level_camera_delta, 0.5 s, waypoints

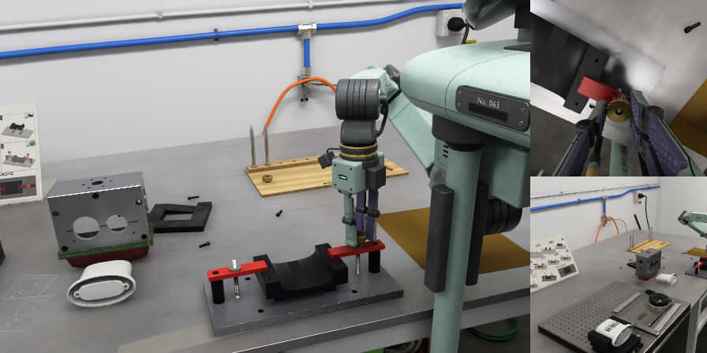R 145 411 783, 0 100 0, 74 0 67, 28. Base. Camera 516, -2 35 94, 100 6 0

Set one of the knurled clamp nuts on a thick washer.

R499501501500581501490 B500500500
